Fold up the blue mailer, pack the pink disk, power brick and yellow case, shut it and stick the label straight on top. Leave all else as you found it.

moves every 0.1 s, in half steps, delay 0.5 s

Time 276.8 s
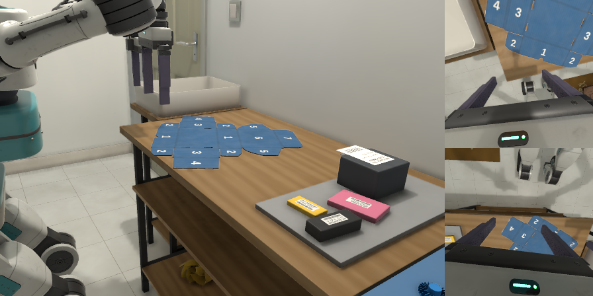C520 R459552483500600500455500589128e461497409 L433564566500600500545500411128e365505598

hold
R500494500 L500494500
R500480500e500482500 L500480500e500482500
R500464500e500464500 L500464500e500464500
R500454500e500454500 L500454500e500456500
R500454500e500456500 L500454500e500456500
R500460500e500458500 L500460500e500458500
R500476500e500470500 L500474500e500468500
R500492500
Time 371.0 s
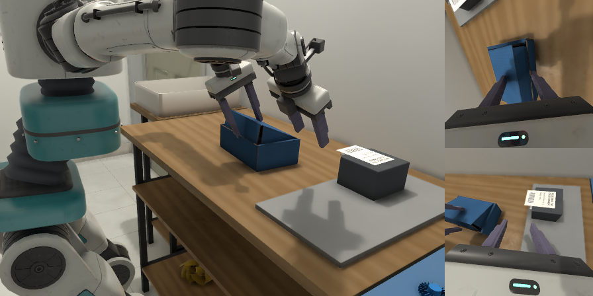C520 R554565450537576554565521427070e499500347 L521576501535592518418539458071e455518550

R496492475494422487500 L496530499499500502500
R494494475493422489500 L496528499
R496494473494424487500 L498520499
R497494478493436489500 L500510500
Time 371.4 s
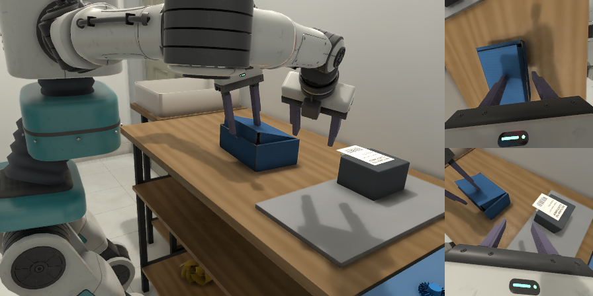C520 R554563445516577562591513461070e497504344 L519577500515599508412517455071e456519548

R498498489496464494500
hold
hold
hold
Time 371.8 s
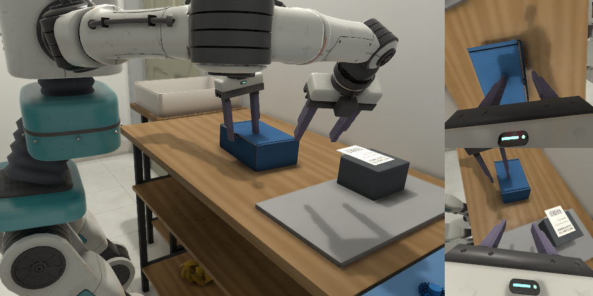C520 R553562440486579559598504517070e504503352 L518583499513599507412515455071e456522547

hold
hold
R503502499
hold
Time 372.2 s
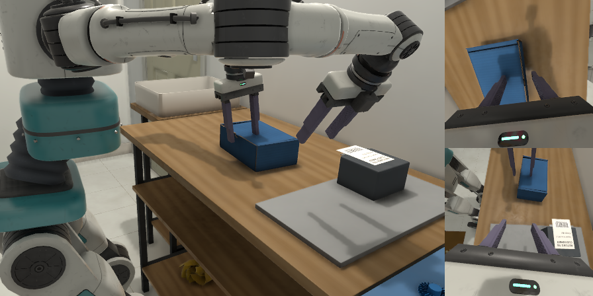C520 R552561437474582551589500546070e509503359 L518583499514599507412515455070e456522547

hold
R502502501 L507462498
L521420494500504500500
L552418478508520482500e518448479
L577446461516536465469e518462472
L593468449519546456500e517482470
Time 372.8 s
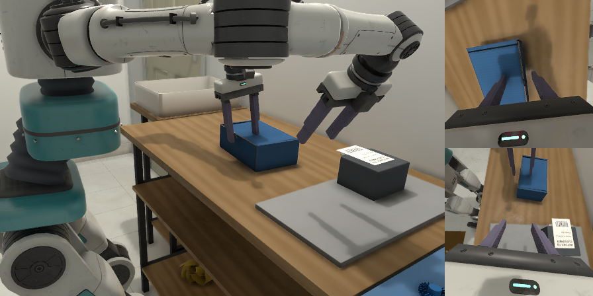C520 R553561437474582551589500545070e509503359 L518583499514599507412515455070e456522547

L599482445519548451500e513494475
L600486443519548450500
R500500500 L600486443519548450500
L602488444519548451500
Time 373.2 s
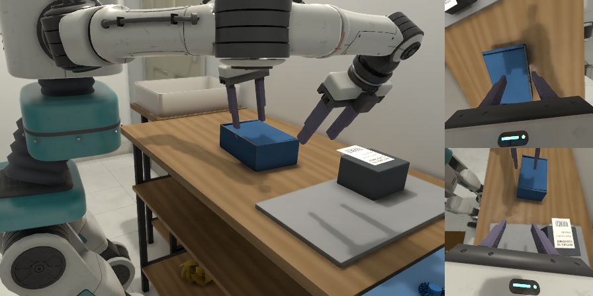C520 R553561437474582551589500545070e509503359 L524571497519598508410521461070e459515544

L600494447521548452500
L593506458519548451500
L578522469517544455500
L556530483512528472500
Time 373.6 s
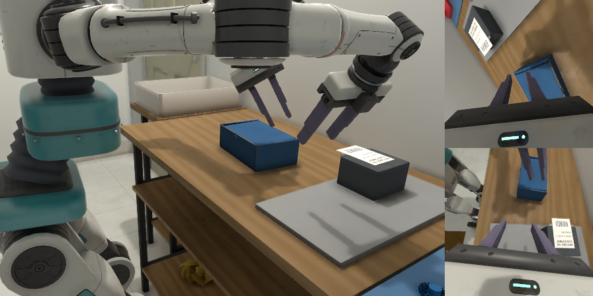C520 R553561437474582551589500545070e509502359 L545566485554584509416554498039e462513538

L537530489504512489500
L518518496
hold
hold
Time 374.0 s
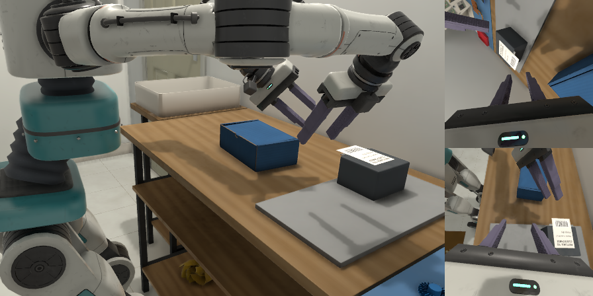C520 R553561437474582551589500545070e509502359 L566564474580559495445577533039e463518534

hold
hold
L529516495
L556530491
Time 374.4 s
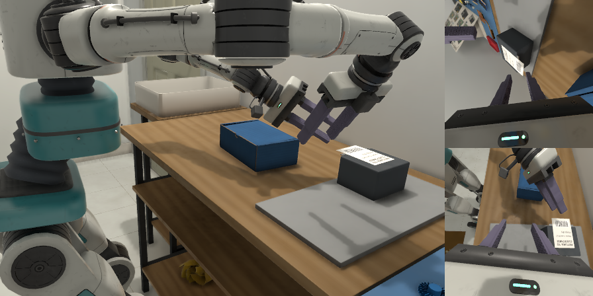C520 R553561437474582551589500545070e509502359 L575570471586549487460581543039e463523531

L554530491
L535520495
L517510499
L506502500
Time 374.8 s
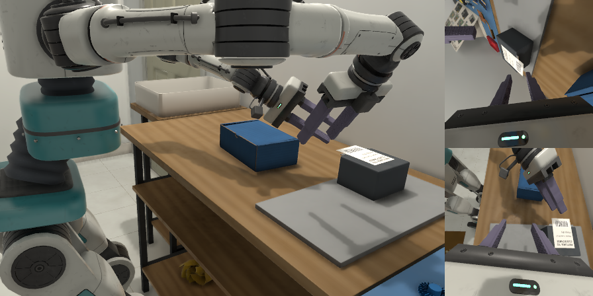C520 R553561437474582551589500545070e509502359 L576570472586549487461581543039e463524531

hold
L500500500500500500460
hold
hold
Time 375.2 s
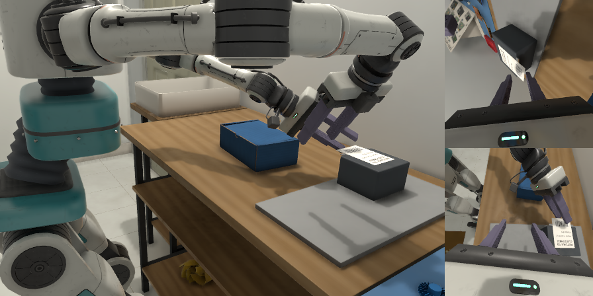C520 R553561437474582551589500545070e509502359 L585576470586549487460581543039e465526518

hold
hold
hold
hold
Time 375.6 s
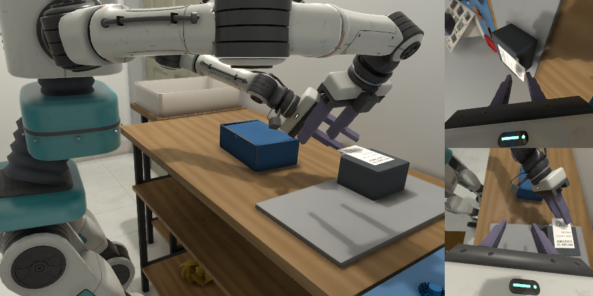C520 R553561437474582551589500545070e509502359 L586576470586549487460581543039e465526517

hold
hold
hold
L505504497
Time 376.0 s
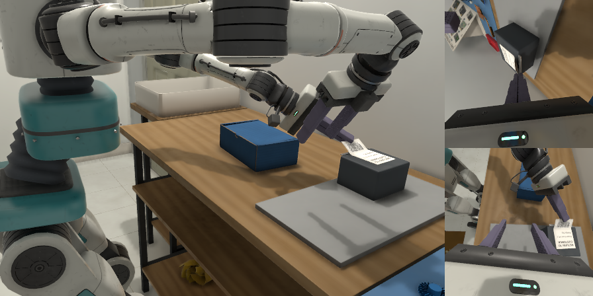C520 R553561437474582551589500545070e509502359 L585574470587548487462582543000e465526518

L506490496
L506478494
L506470494
L503468497
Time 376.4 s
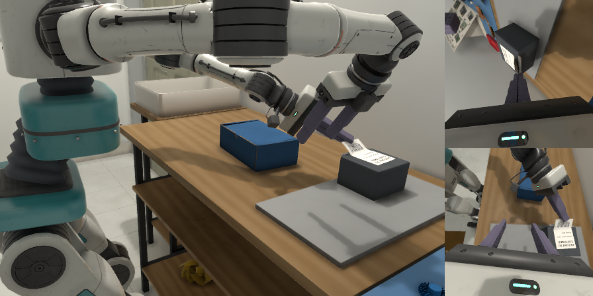C520 R552561437474582551589500545070e509502359 L585574470587547486462582543000e465526519

L501464498
L490438505500502500500e499456534
L475414519501506498500
L447440543501508496500
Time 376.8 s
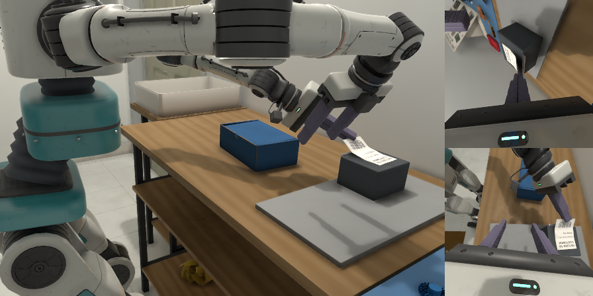C520 R553561437474582551589500545070e509502359 L586571469586549487461581543000e466524518

L422482562501510498500
L410504573501510498500
R499500502 L404508577501510498500
R488506534 L400510576501510498500
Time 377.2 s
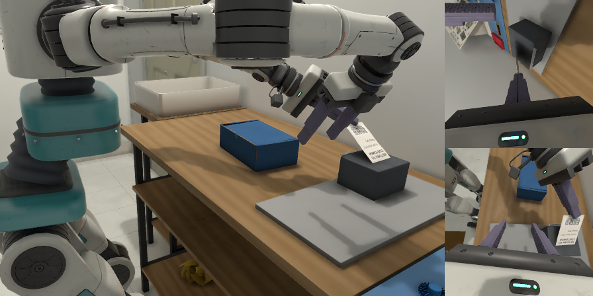C520 R553561437474582551589500545070e509503359 L585559469586548486461581543000e466518520

R477512575e514494526 L400512578501510498500
R471516598e522490541 L402514579501510498500
R472516602 L402512579503510499500
R474518601 L406512572503508499500
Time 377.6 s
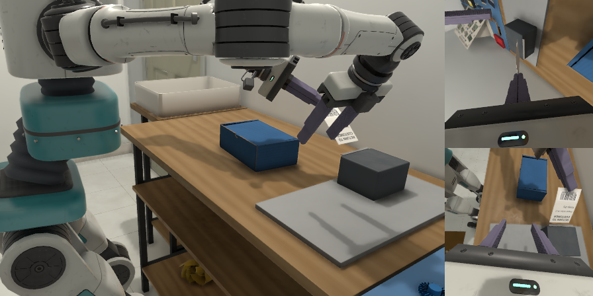C520 R553561437474582551589500545070e509503359 L568554483586547481466582547000e459513545

R479520600 L414510566501506498500
R486518592501502498500 L431508555
R489518581 L449508540500502500500
R493514563 L472506520
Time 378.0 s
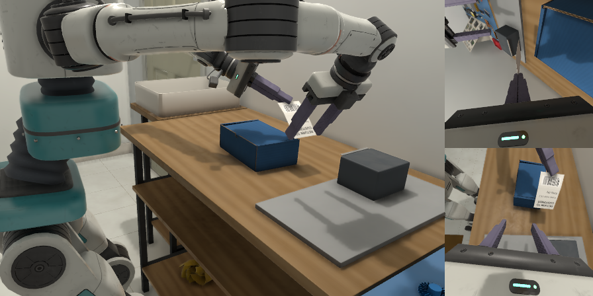C520 R548564453474582551589500545070e512501364 L547556500586545475471582550000e440515568

R495512547
R497506527
L500500500
hold
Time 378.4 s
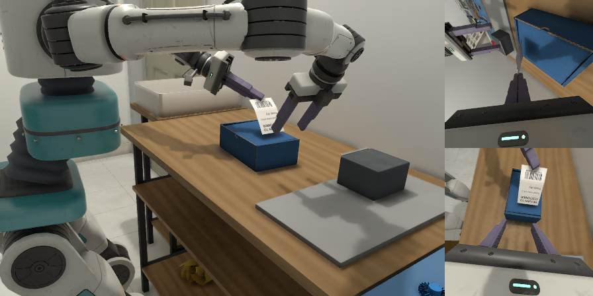C520 R544568474474582551589500545070e518502377 L530558514586544473474582551000e419515580

hold
hold
R500500500
Re498490499
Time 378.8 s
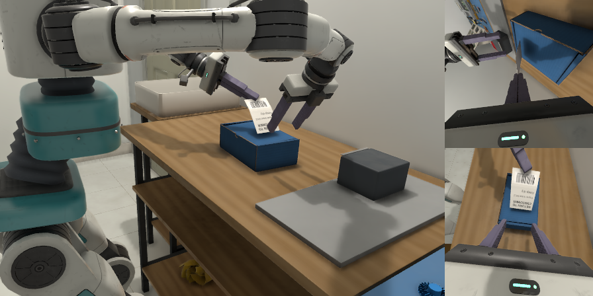C520 R543570483474582551589500545070e520503386 L528558515585544472474582551000e414514582

R498498499
hold
hold
hold
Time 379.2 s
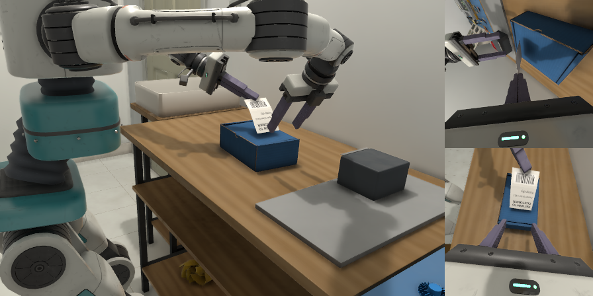C520 R543570483475582551589500545070e520503386 L528558515585544472474582551000e414514582

R488514523491500497460 L505520497500502500500
R476528547482500492460 L508538496
R472532558479500488460 L503544505500502500500
R474530552479500488466 L494540513
R480526542480500489500 L490542518
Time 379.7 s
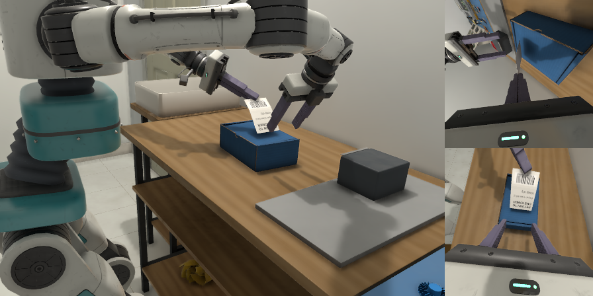C520 R543569483475582551590500545070e520502386 L528558515585544472474582551000e414514582

R485526533482502490500 L492542516
R492526518489502494500 L493544515
R496524505 L494540513500500500510
R498514499 L496524507500500500508
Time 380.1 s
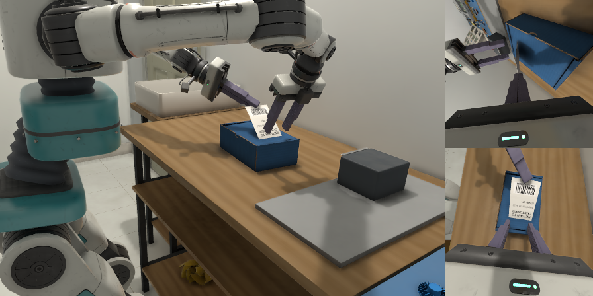C520 R539574491479588542589500545038e521500396 L529564515585544471475582552000e415518581

hold
L499508504
hold
hold
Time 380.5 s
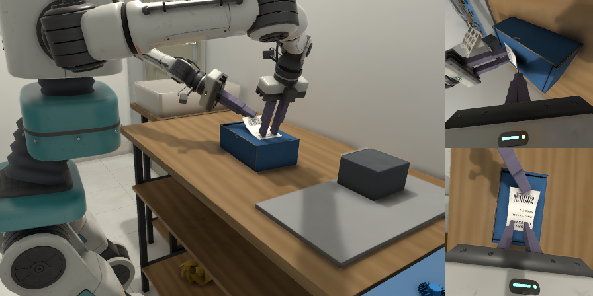C520 R535580498485594531590500544026e520498409 L527574519585544471475582552000e412524581

hold
hold
L483498513
L466496526
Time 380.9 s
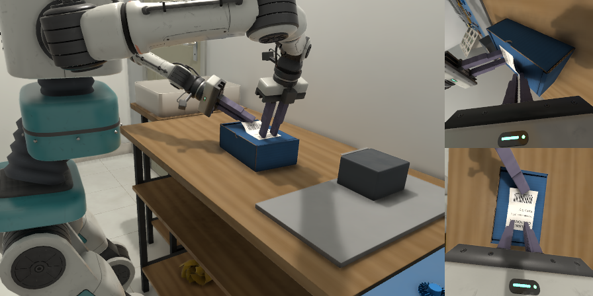C520 R535580498486594531590499544026e520498409 L527577519585544471476582552006e411527581

L452500530
L449508525
L466518514
R497514501 L488524504
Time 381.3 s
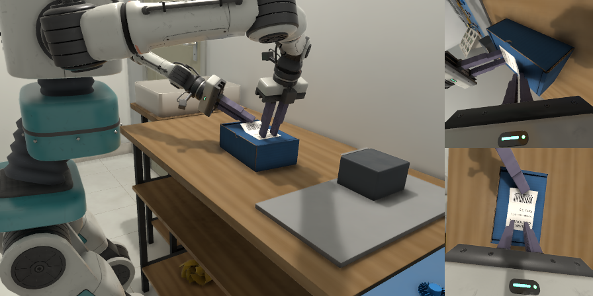C520 R535580498486594531590499544026e520498409 L526577520585544471475582552006e411527581

R491512514 L496524501
R483512530
R477512543
R472512545
